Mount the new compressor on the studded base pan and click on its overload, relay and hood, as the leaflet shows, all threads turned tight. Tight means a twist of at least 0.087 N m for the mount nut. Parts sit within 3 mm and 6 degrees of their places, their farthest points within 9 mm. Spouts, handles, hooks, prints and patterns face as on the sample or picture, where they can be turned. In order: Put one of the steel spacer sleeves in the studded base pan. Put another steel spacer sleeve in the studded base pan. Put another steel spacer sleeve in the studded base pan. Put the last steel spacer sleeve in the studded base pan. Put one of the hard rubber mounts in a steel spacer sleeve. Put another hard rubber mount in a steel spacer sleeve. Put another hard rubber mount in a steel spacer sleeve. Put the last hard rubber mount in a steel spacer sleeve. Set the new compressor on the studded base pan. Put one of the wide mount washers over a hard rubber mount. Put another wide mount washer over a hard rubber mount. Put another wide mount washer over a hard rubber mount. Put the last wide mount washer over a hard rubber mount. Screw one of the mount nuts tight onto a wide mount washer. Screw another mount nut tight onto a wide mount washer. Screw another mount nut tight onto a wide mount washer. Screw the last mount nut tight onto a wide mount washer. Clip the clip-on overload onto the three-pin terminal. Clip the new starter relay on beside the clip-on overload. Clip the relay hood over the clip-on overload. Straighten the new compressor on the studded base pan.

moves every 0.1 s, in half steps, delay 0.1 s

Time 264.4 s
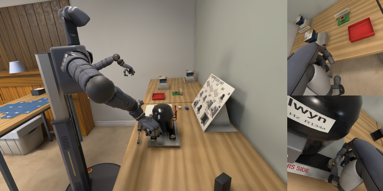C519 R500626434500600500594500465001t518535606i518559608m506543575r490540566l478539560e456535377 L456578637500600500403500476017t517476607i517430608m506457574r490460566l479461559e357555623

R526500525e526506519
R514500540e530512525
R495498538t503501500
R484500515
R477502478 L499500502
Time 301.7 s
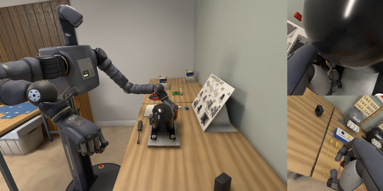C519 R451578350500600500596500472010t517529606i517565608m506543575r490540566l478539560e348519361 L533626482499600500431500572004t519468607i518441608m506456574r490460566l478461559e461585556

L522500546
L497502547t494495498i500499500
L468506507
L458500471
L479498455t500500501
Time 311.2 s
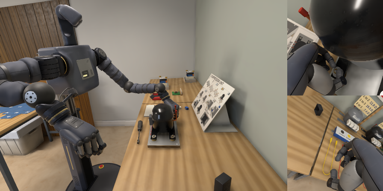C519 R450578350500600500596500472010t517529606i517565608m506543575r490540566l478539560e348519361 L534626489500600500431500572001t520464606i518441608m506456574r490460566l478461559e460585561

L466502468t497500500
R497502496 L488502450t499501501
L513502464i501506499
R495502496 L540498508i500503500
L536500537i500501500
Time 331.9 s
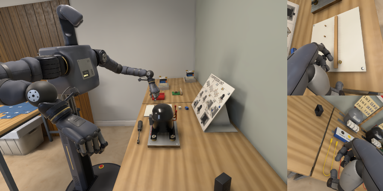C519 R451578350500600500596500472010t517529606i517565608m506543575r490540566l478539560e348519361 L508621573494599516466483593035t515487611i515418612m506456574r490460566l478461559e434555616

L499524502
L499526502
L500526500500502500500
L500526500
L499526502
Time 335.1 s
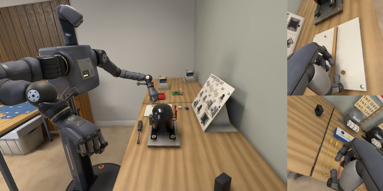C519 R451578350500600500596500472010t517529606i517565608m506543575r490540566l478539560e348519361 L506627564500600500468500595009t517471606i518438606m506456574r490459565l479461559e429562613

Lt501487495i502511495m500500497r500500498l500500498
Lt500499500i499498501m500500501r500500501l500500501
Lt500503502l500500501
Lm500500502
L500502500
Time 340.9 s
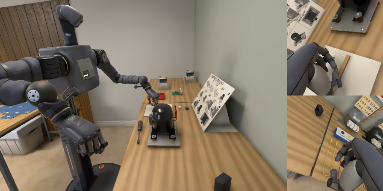C519 R451578350500600500596500472010t517529606i517565608m506543575r490540566l478539560e348519361 L507621532500600500424500565000t518465606i519444608m507455564r490458557l478459552e430579600

L500494449500464500500
L500494449500464500500
L501496447500464500500
L502496445501464498500
L502498439503464499500
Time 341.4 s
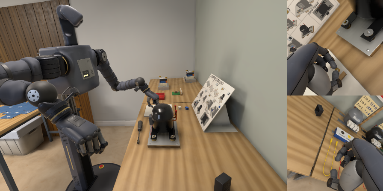C519 R451578350500600500596500472010t517529606i517565608m506543575r490540566l478539560e348519361 L507619518500600499407500537000t518465606i519444607m507455564r490458557l478459552e430592581

L501498432502464501500
L501498423500466500500
L500498420500466500500
L499500424500468500500e516514406
L501500434501472498500e529502434
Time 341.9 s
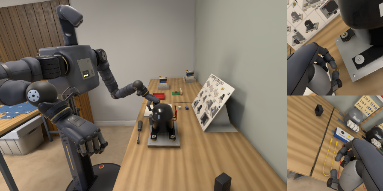C519 R451578350500600500596500472010t517529606i517565608m506543575r490540566l478539560e348519361 L507619499500600500400500505000t518465606i519444607m507455564r490458557l478459552e433599555

L501500452501478498500e531494459
L501500470500484500500e524494474
L501502485e513496486
hold
L499500502500500500500
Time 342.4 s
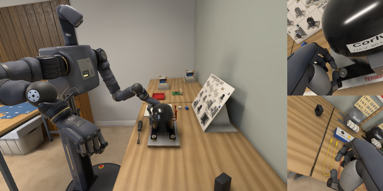C519 R451578350500600500596500472010t517529606i517565608m506543575r490540566l478539560e348519361 L508619489500600500401500490000t518465606i519444607m507455564r490458557l478459552e438598548

hold
hold
L501508503e503498508
L501516503e507496514
L502520505e508496520
L500518504e509496518
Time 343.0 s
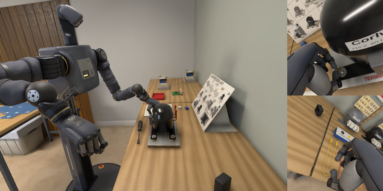C519 R451578350500600500596500472010t517529606i517565608m506543575r490540566l478539560e348519361 L508621489500600500401500490000t518465606i519444607m507455564r490458557l478459552e439598551

hold
hold
L500500500
hold
hold
L500504500
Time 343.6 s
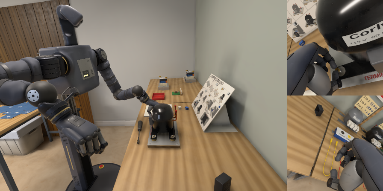C519 R451578350500600500596500472010t517529606i517565608m506543575r490540566l478539560e348519361 L508623490500600500401500490000t518465606i519444607m507455564r490458557l478459552e440597553

L500506500
L500506500
L500506500
hold
hold
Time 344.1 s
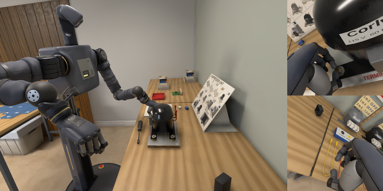C519 R451578350500600500596500472010t517529606i517565608m506543575r490540566l478539560e348519361 L508624490500600500401500490000t518465606i519445607m507455564r490458557l478459552e439598553

L500500500
hold
Lt500498500
L499502497t500499500i500501499
L499506497t500501500i500499500
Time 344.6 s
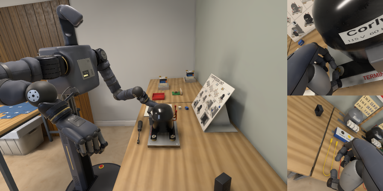C519 R451578350500600500596500472010t517529606i517565608m506543575r490540566l478539560e348519361 L508625490500600500401500490000t518465606i519445607m507455564r490458557l478459552e439598553

L497508496t500502499i500498500
L497508496
L499506497t500501500
Lt500499500
hold
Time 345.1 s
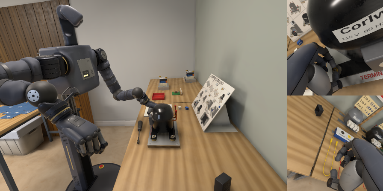C519 R451578350500600500596500472010t517529606i517565608m506543575r490540566l478539560e348519361 L508626489500600500400500490002t518466606i519443607m507455564r490458557l478459552e439598552

hold
L489500515
L479500521
L484500492i500502500
L500500458e524496474
L521500457e545486479
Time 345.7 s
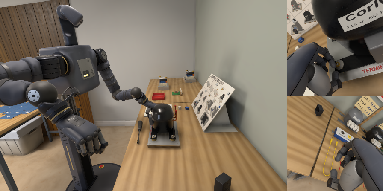C519 R451578351500600500596500472010t517529606i517565608m506543575r490540566l478539560e348519361 L505626490500600500401500489003t518465606i518439609m507455564r490458557l478459552e439598552

L532502480i501507497e540484495
L526498525i500501499m500500502r500500501l500501501e517490524
L504498553t500500501i500498500m500501505r500502503l501502503
L478500547m500501505
L465506527t494500501m500501504r500501503
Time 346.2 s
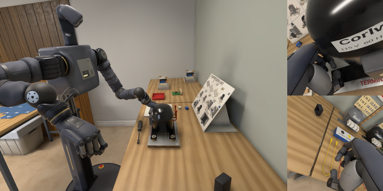C519 R450578349500600500596501472010t517529606i517565608m506543575r490540566l478539560e348519361 L509625489501600499400500491000t527464606i519442608m507456567r490459559l479460554e442596556

R502496505 L473506496t489503501l500500502
R502496505 L495502460t494501500
R500500500 L520500458t498500500r500500501
L531500477r500500501
L525498523t501500500i500502499m500500501r500500502l500500501
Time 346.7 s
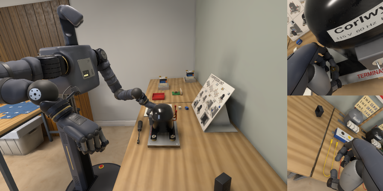C519 R451578350500600500596500472010t517529606i517565608m506543575r490540566l478539560e348519361 L508626486500600500401500490002t517465606i519440608m507457570r490460562l479461556e443596551

R497498501 L503498550m500500502l500500502
L479500548r500500502
L467504527t495497499e482504524
L478504476i500499500m500500501e497504488
L499502446m500500502r500500501l501500501
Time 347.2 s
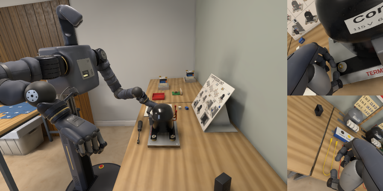C519 R451578351500600500596500472010t517529606i517565608m506543575r490540566l478539560e348519361 L505626492500600500401500490001t518465606i519441607m507457572r490460564l478461558e440597556

L522498455
R499502497 L530500483i501504499r500500501
L526498530i500502500l500500501
L505498555i500501500r500500501
L479502548
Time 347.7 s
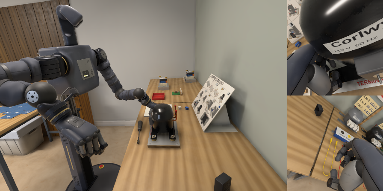C519 R450578350500600500596500472010t517529606i517565608m506543575r490540566l478539560e348519361 L510625488500600499400500490002t522465606i519441608m507457574r490460565l479461559e443596555

L466508526t494500500
R501496507 L472508493t488503501
R502494510 L493502463
R501498503 L519500460t498500500e524494465
R499504493 L533500478
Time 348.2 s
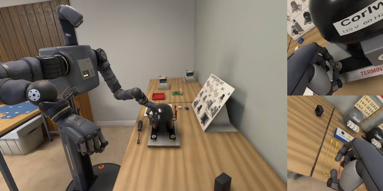C519 R451577351500600500596500472010t517529606i517565608m506543575r490540566l478539560e349519360 L506626488500600500401500489003t517465607i518438609m507457574r490460566l479461559e442597552

R497504492 L524498520
R496500500 L502498552
R499496506 L479500550
L467506528t494500500
L477506489t493499499
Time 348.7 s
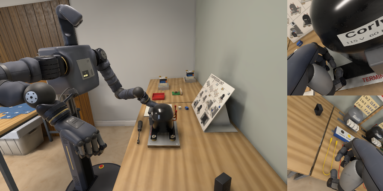C519 R450578350500600500596500472010t517529606i517565608m506543575r490540566l478539560e348519361 L507626492500600500401500490002t521466607i519441608m507457574r490460566l479461559e440597557

L496502452t498500500
R500502496 L521498457t499500500
L531500477
L526500525m499500501e515492520
L503500555
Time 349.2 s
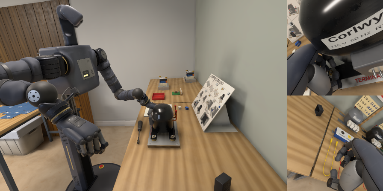C519 R451578349500600500596501472010t517529606i517565608m506543575r490540566l478539560e348519361 L510626486500600500401500490002t517465607i518441608m507457574r490460566l479461559e443596552

L479500550
L465506527t494500500
R502498505 L477504489t491498499
L496500452t498499499
R500502496 L523500456t499500500
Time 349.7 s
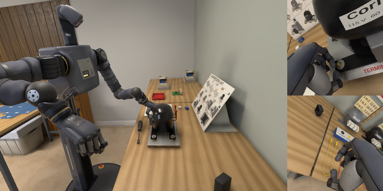C519 R451577351500600500596500472010t517529606i517565608m506543575r490540566l478539560e348519360 L505626490501600500401501489002t517465606i518439608m506457574r490460566l479461559e440597554

L532502475
L515500510
L489498528e482506518
L484498524
L494500513
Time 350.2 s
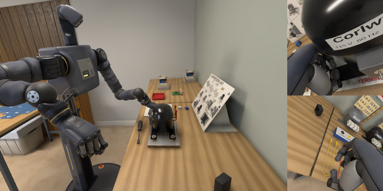C519 R451578350500600500596500472010t517529606i517565608m506543575r490540566l478539560e348519361 L508626489500600500400500490002t518466607i519441608m506457574r490460566l479461559e440597553

hold
hold
hold
hold
L489500515
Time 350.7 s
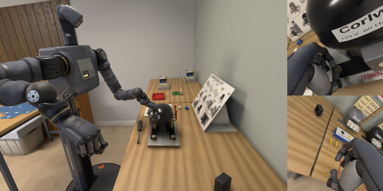C519 R451578350500600500596500472010t517529606i517565608m506543575r490540566l478539560e348519361 L507626489500600500401500490002t517466607i519441608m506457574r490460566l479461559e440597554

L480502519
L486502491
R499500502 L501500456e520496467
L522500458i500501500e534490470
L533502482
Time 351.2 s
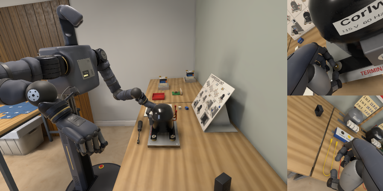C519 R451578351500600500596500472010t517529606i517565608m506543575r490540566l478539560e348519361 L506626487500600499401500490003t517466607i518438609m506457574r490460566l479461559e442597552

L525500527
L503498555
L479500550t497499499
L466506526t494499500
R502496505 L474506494
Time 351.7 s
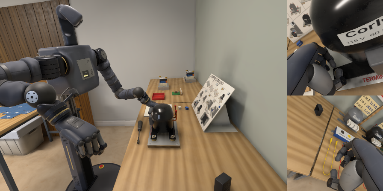C519 R450578349500600500596501472010t517529606i517565608m506543575r490540566l478539560e348519361 L507626491500600500400500490002t524465607i518441608m506457574r490460566l479461559e440597557

L496500458t496500500
L520500458t499500500
R499504493 L533502478
L525500523
L503498550e498496546
